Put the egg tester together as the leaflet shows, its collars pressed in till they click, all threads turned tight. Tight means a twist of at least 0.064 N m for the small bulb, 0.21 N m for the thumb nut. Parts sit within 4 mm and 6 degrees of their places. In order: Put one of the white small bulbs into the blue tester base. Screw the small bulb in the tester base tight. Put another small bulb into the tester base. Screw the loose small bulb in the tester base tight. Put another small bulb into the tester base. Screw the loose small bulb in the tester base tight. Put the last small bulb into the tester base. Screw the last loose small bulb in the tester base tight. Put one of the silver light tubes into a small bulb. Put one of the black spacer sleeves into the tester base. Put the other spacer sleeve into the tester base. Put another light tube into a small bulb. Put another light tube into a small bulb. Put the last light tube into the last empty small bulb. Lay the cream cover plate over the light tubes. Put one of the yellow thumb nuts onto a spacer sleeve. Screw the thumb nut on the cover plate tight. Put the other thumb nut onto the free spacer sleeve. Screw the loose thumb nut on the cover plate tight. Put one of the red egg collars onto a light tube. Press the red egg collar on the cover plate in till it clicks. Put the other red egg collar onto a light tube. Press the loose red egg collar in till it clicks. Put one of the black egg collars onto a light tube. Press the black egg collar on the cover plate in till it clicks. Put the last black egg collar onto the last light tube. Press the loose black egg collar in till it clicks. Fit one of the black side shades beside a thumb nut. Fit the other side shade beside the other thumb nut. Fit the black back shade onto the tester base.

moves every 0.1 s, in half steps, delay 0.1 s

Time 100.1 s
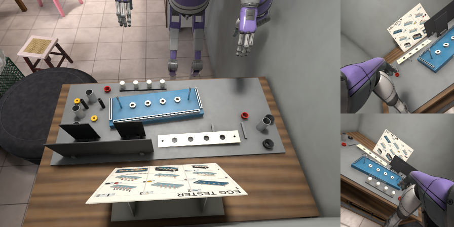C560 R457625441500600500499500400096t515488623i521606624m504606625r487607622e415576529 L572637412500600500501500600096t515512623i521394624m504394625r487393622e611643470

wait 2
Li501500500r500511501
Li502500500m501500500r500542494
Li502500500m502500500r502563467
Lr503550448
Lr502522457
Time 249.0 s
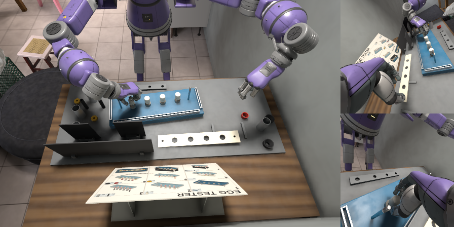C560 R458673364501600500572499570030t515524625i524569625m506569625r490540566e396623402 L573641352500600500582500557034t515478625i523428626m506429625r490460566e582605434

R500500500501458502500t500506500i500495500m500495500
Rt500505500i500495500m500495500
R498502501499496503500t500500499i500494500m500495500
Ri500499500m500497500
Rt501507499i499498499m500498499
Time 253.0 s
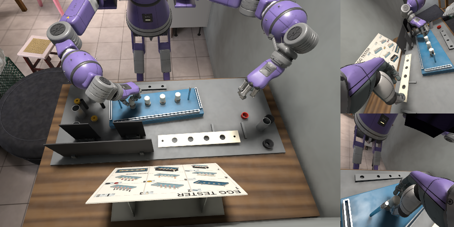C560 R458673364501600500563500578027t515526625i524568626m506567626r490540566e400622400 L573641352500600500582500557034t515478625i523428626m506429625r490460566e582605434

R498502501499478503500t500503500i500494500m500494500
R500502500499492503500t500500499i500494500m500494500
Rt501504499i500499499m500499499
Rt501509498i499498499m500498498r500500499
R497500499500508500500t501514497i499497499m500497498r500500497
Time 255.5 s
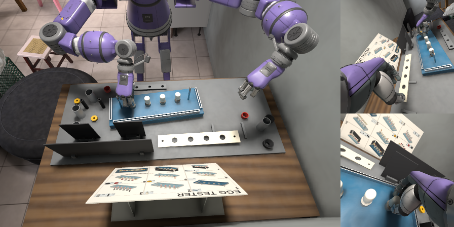C560 R458674364500600500483500401020t514528625i524564625m506563626r490542557e388627406 L573641352500600500582500557034t515478625i523428626m506429625r490460566e582605434

R498500501501392502500t500496499i500505500m500505500r500500501e434476540
R500500500502400499500r500499505
R499500498502404499500r500499505e470470518
R497500499501408497500t501500500r500499506
R499498498501414497500r500499504
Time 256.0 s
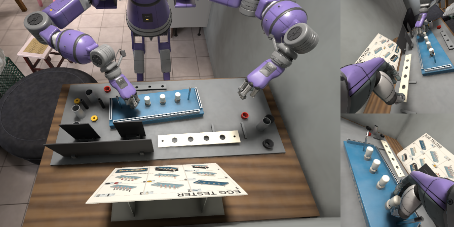C560 R458674364498600500568501427030t514524624i524569625m506569626r490541561e374622414 L573641352500600500582500557034t515478625i523428626m506429625r490460566e582605434

R499498498501412497500r500499503
R502500499502410499500r500500502
R502500499502404499500
R500500500502398499500
R500500500500396500500e579504455
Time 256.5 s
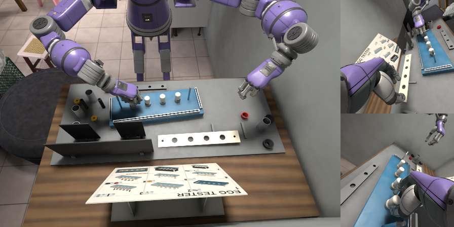C560 R458674364499600500600501501030t515524624i524569625m506569626r490540566e380623410 L573640352500600500582500557034t515478625i523428626m506429625r490460566e582605434

R503500501500392500500
R503500501500394500500t500501500i500499500m501498499e603482455
R501500502501416502500t500504500i500496500m501494499
R499500498501446502500t500504500m500495500
R497502499501474502500t500504500i500496500m500496500
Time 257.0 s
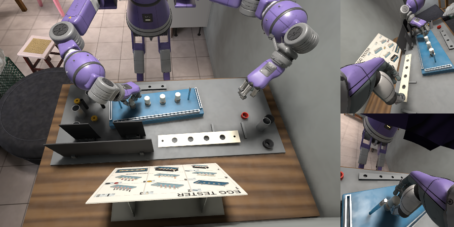C560 R458674364501600500557500582024t515527624i524567625m507565625r490540566e402622399 L573641352500600500582500557034t515478625i523428626m506429625r490460566e582605434

R498500501499490503500t500499500i500496500m500496500
R500500500i500496500m500495500
Ri500495500m500501500
Rt500501500i500499500m500499500
R497500499500504500500t500505499i499499499m500497499
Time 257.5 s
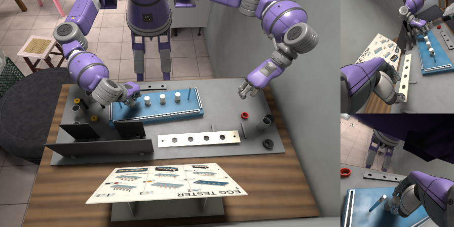C560 R458674364500600500550500586021t515526624i524562626m506563625r490540566e407622398 L573640352500600500582500557034t515478625i523428626m506429625r490460566e582605434

R497502499500536500500t501510498i499497498m500495498r500500497
R499502498500576500500t501508498i499496499e423504522
R498500501500600500500t501509498i499495499m500494498r500500497
R498500501500604500500t500510498i499494499r500500497
R500500500499604498500t501511497i499493498m499493497e411494546
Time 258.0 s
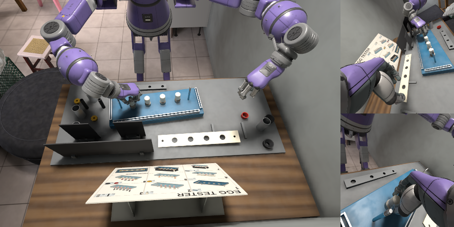C560 R458674364499600500589501546018t515529624i524563625m507562625r490541563e393622402 L573641352500600500582500557034t515478625i523428626m506429625r490460566e582605434

R498500501499604498500t501513496m499492496r500500497
R498500501499600498500t502515495i499492497m499491496r500501497
R500500500499590498500
R500500500499586498500t504514496r500501497
R500500500497586499500t506512497i498494498m500492497e484516514
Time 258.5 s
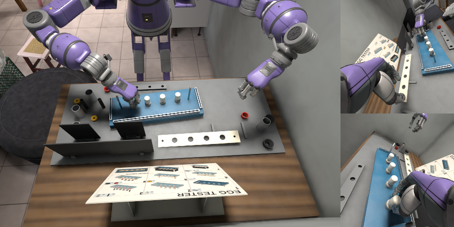C560 R458674364499600500592501460016t512530623i525561625m506562625r490541558e376619412 L573641352500600500582500557034t515478625i523428626m506429625r490460566e582605434

R500498500497582499500t507510498i498496499m500493498r500501498e499550509
R500498500499558498500t508512497i498494498m500493497
Rt509513497i498492498
Rt510514496i498491497r500501500
hold
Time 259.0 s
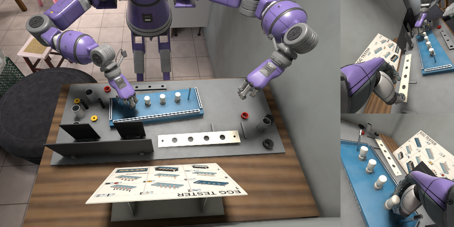C560 R458674363500600500562500422015t511530623i524562625m506559624r490543556e374625414 L573640352500600500582500557034t515478625i523428626m506429625r490460566e582605434

R503500503500504500500t510514496
R504500505501540502500
R504500505501576502500t511515496
R506500504500562500500
R506498504499526498500
Rt513514496i498490497m500497499
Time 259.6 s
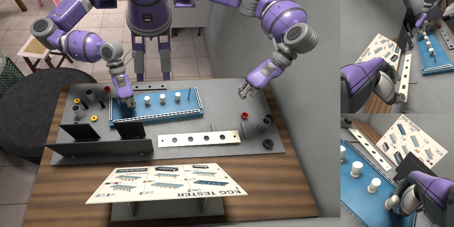C560 R457674363499600500532500405014t510531623i524562625m506558624r490543556e378627412 L573641352500600500582500557034t515478625i523428626m506429625r490460566e582605434

hold
Rt511511497i498492497
Rt504504499i499497499m500499500
Rt500499500i500501500m500501500
Ri500501500
Rt501498500i500502500m500502500
Rt501498500i500502500m500503500
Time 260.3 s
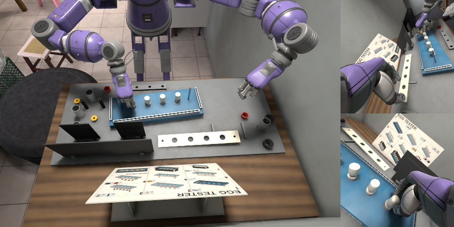C560 R457674363500600499526499404016t509530623i524564625m506559624r490543556e379627412 L573640352500600500582500557034t515478625i523428626m506429625r490460566e582605434

Rt502495500i500505500m500506500r500499501
Rt504493500i500506500m500511500r500498505
Rt505494501m500511501r500497506
Rt504498501m500506501r500498506
Ri500501500m500501501r500499505
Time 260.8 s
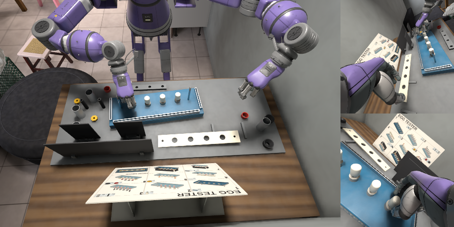C560 R458674364500600500527500404033t513522623i524570625m506570624r490541560e379627411 L573641352500600500582500557034t515478625i523428626m506429625r490460566e582605434

Rr500500504
hold
hold
R500478500
R500452500t500497500i500503500m500503500
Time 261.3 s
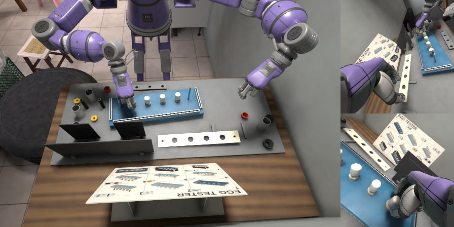C560 R458674364500600500527500404034t515522624i524571625m506571625r490540566e379627411 L573641352500600500582500557034t515478625i523428626m506429625r490460566e582605434

R500426500t500495500i500505500m500505500
R494416500
R475432496
R453456494i500501500
R428488491501498502500
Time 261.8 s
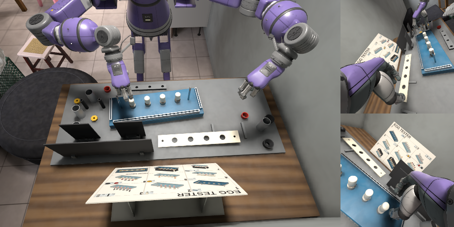C560 R456657363500600499527499404043t514518624i524576625m506576625r490540566e378620411 L573641352500600500582500557034t515478625i523428626m506429625r490460566e582605434

R410512487500496500500e437494555
R399526487
R397528487500498500500
R397530487
R396530485500498500500
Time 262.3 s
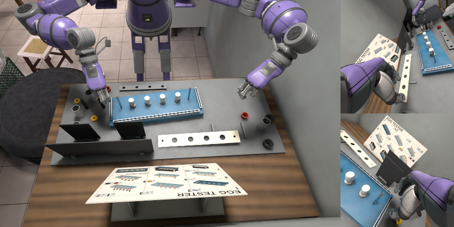C560 R432659360500600500529500404043t514518624i524576625m506576625r490540566e362619425 L573641352500600500582500557034t515478625i523428626m506429625r490460566e582605434

R399530487
R401528488500498500500
R413524490500498500500
R426520489500498500500
R443520491
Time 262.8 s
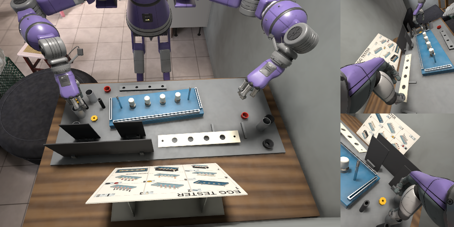C560 R406666357500600500531500405043t514518624i524576625m506576625r490540566e353619440 L573641352500600500582500557034t515478625i523428626m506429625r490460566e582605434

R457518495
R478512498
hold
hold
hold
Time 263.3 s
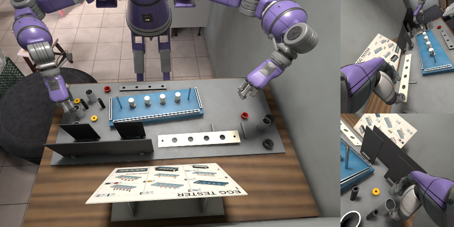C560 R397670356500600500532500405043t514518624i524576625m506576625r490540566e351619443 L573641352500600500582500557034t515478625i523428626m506429625r490460566e582605434

R501518502
R501536502e500502500
R501542502
R500534500
R500528500
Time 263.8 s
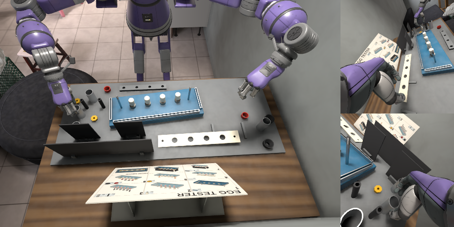C560 R397677356500600500531500405043t514518624i524576625m506576625r490540566e352619443 L573641352500600500582500557034t515478625i523428626m506429625r490460566e582605434

R500520500
hold
hold
R500500500
Rt501505500i500495500m500495500
hold
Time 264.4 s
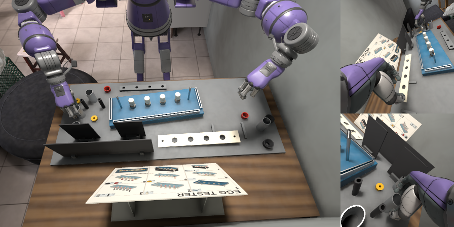C560 R397680356500600500531500405043t514518624i524576625m506576625r490540566e352621443 L573641352500600500582500557034t515478625i523428626m506429625r490460566e582605434

Rt500505500i500495500m500495500
Rt500504500i500496500m500495500
Rt500504500i500496500m500495500
Rt500504500i500495500m500495500
Rt500501500i500499500m500499500
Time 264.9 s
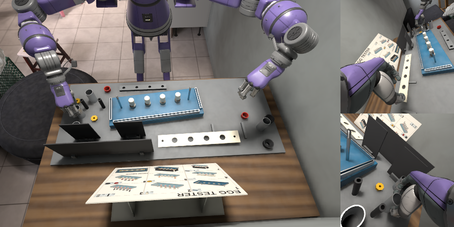C560 R397680356500600500531500405030t515523624i524569625m506569625r490540566e352621443 L573641352500600500582500557034t515478625i523428626m506429625r490460566e582605434

Rt500506499i499499500m500498499r500500499
Rr500500497
Rt501508498i500497499m500496499
Rt501507499i500496499r500500497
Rr500500497
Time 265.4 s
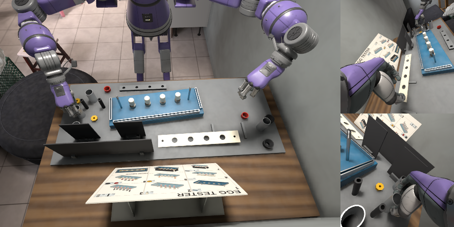C560 R397680356500600500531500405029t515525624i524569625m506568626r490540563e352621443 L573641352500600500582500557034t515478625i523428626m506429625r490460566e582605434

hold
R500488500
R500464500r500501498
R504438499
R507422502
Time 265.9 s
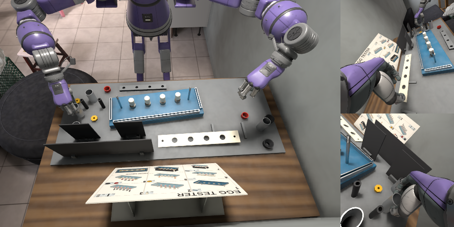C560 R397677356500600500531500405029t515524625i524568625m506567626r490541560e352620443 L573641352500600500582500557034t515478625i523428626m506429625r490460566e582605434

R520416503
R544422505
R569436506
R585448511e522488456
R596454511e529488446
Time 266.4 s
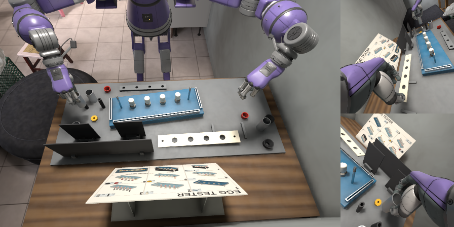C560 R406657357500600499531500405029t515524625i524568625m506567626r490541559e353616440 L573640352500600500582500557034t515478625i523428626m506429625r490460566e582605434

R599456512e534490442
R599458512502498499500e540490440
R599458512e550488434
R598458510e556482434
R600456512
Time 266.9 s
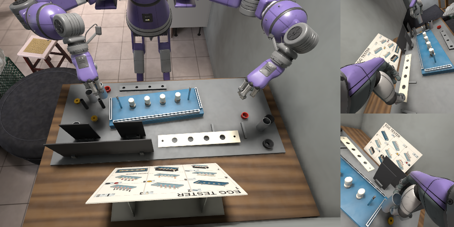C560 R435644361500600500532500405029t515524625i524568625m506567626r490541559e363613424 L573641352500600500582500557034t515478625i523428626m506429625r490460566e582605434

R594462512
R587476510
R569500508
R543530505
R523554504
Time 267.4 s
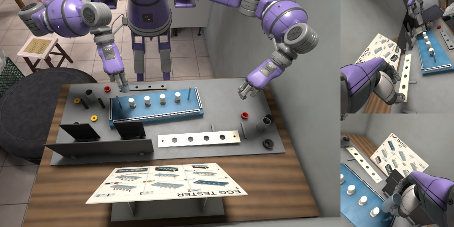C560 R455638363500600500532500405029t515524625i524568625m506567626r490541559e378610410 L573641352500600500582500557034t515478625i523428626m506429625r490460566e582605434

R507564502
R500560500e493524505
R498550501e494516507
R500534500
hold
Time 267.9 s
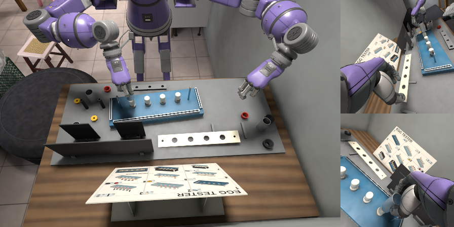C560 R458653364500600501532501405029t515524625i524568625m506567626r490541559e379616410 L573641352500600500582500557034t515478625i523428626m506429625r490460566e582605434

hold
hold
hold
R498506501498500501500
R496512501
R496520501498500501500
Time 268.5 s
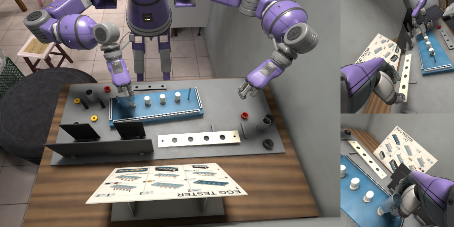C560 R458655364500600500532500405029t515524625i524568625m506567626r490541559e379617410 L573641352500600500582500557034t515478625i523428626m506429625r490460566e582604434

R498526501
R500534500
R500538500
R500536500
R498534501
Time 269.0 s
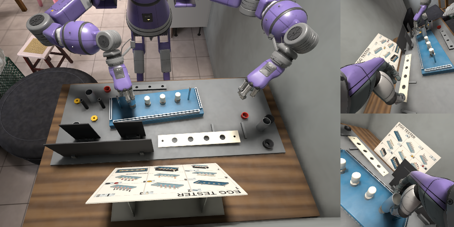C560 R458663364500600499532499405029t515524625i524568625m506567626r490541559e378621411 L573641352500600500582500557034t515478625i523428626m506429625r490460566e582604434

R497528499
R500524500
R500520500
R500516500
R500510500
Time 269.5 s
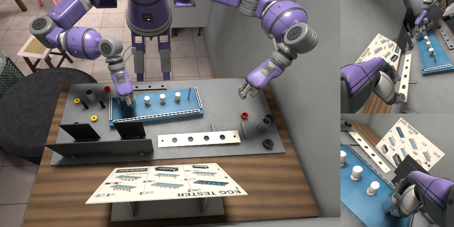C560 R458670364500600499532499405029t515524625i524568625m506567626r490541559e378625412 L573641352500600500582500557034t515478625i523428626m506429625r490460566e582604434

R500506500
R500504500
R500502500
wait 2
Rt500503500i500498500m500498500
Rt500501500i500500501m500499500
Rt500499500i500501500m500501500
Rt500498500i500502500m500502500
Rt500498500i500502500m500503500
Rt500497500i500503500m500503500
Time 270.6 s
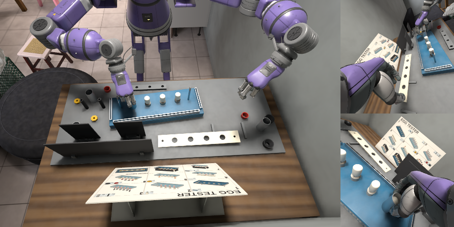C560 R458671364500600499532499405031t515523625i524569626m506568626r490541559e378626412 L573641352500600500582500557034t515478625i523428626m506429625r490460566e582604434

Rt500494500i500506500m500507500r500499503
Rt500496499r500499505
Rm500504499r500499505
Rr500500504
hold
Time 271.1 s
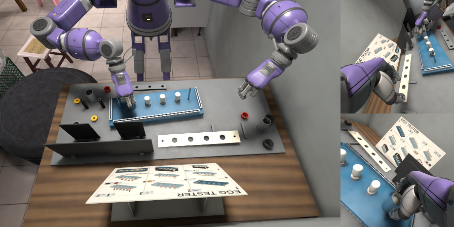C560 R458671364500600499532499405044t515517624i524576626m506576626r490540563e378626412 L573641352500600500582500557034t515478625i523428626m506429625r490460566e582604434

hold
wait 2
R500476500
R500450500t500502500i500496499m500498500e501468491
R500426500t500505500i500493499m500496500
R498414501m500496501
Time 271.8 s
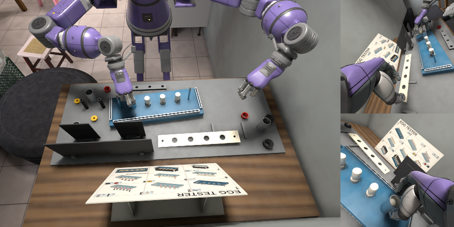C560 R458666364500600499532499405043t515518624i524575626m506576625r490540566e378623411 L573641352500600500582500557034t515478625i523428626m506429625r490460566e582605434

R484420502i500496500m500496500
R465444503t500503500i500497500m500495500
R439480502m500495500
R416512504t500503500
R405532503i499499500m500498499e433504568
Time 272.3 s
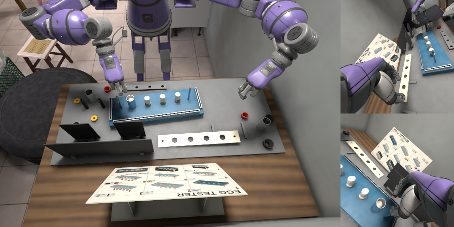C560 R450650364499600499532499405030t515523624i524568625m506569625r490540566e372616414 L573641352500600500582500557034t515478625i523428626m506429625r490460566e582605434

R401538505t501514497i499493498m500493497r500500498
R400540505t500499500i500501500m500499500r500500501
R401540505t501508498i500497499m500496499r500500499
R399538504t499495502i500503502m500504502r500500501
R405536503i500502501
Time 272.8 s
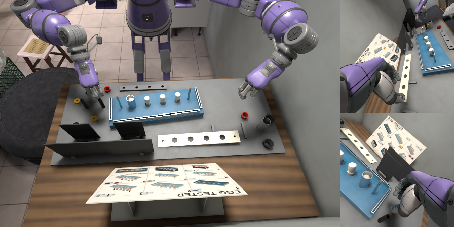C560 R424660365500600499532499405020t515530623i524565624m506564624r490540565e356617434 L573641352500600500582500557034t515478625i523428626m506429625r490460566e582605434

R416532504r500500501
R427528504m500501500
R443526502t500499500
R460522502
R478514500
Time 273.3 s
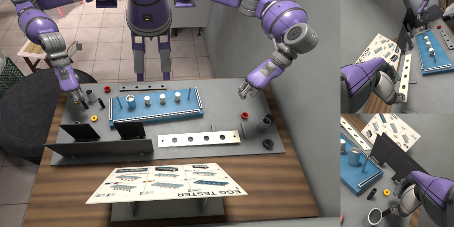C560 R403668366500600499532499405025t515527625i524567625m506567625r490540566e349616449 L573640352500600500582500557034t515478625i523428626m506429625r490460566e582605434

R492506501
hold
hold
R503518501
R504534500
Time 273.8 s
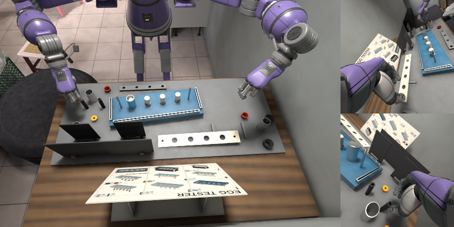C560 R400670366500600499532499405026t515526625i524567625m506567625r490540566e349616450 L573641352500600500582500557034t515478625i523428626m506429625r490460566e582605434

R503540501
R500538500
R500528500
R500520500
hold
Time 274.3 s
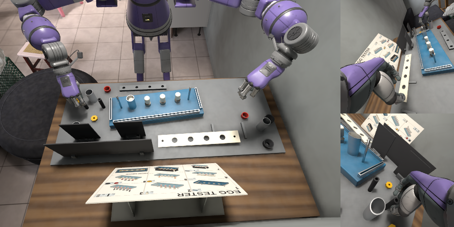C560 R401679367500600499532499405026t515526625i524567625m506567625r490540566e349618450 L573641352500600500582500557034t515478625i523428626m506429625r490460566e582605434

hold
hold
Rt500506500i500495500m500495500
hold
Rt500506500i500495500m500495500
Rt500505500i500495500m500495500
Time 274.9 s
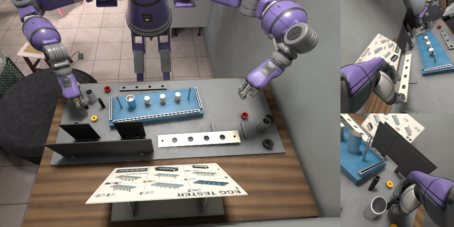C560 R401680367500600499532499405021t515529625i524565625m506565625r490540566e349619449 L573641352500600500582500557034t515478625i523428626m506429625r490460566e582605434

Rt500505500i500495500m500495500
Rt500505500i500495500m500495500
Rt500500499i500499500m500495500
Rt501504498i500498499m500498499
Rt501508497i499497498m500498498r500500498
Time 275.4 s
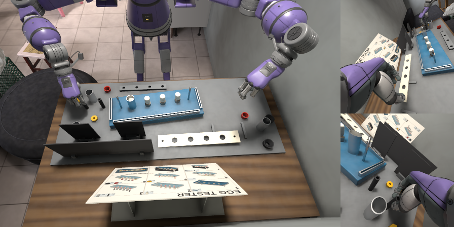C560 R401680367500600499532499405009t515534625i524559626m506557626r490540566e349619449 L573641352500600500582500557034t515478625i523428626m506429625r490460566e582605434

Rt500507498i499498499m500500498r500500497
Rt500506499m500499499r500500497
Rt500505499r500500497
Ri500497499r500501498
hold
